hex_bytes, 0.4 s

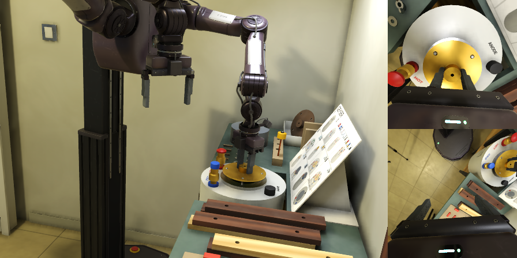R -54 272 1044, 0 100 -1, 88 1 48, 110. L 209 544 1257, 0 100 0, 55 0 -84, 40. Base. Camera 1430, 2 31 95, 100 -6 0

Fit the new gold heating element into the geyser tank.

8008008008008008000008057FA896800800800FFF800800800
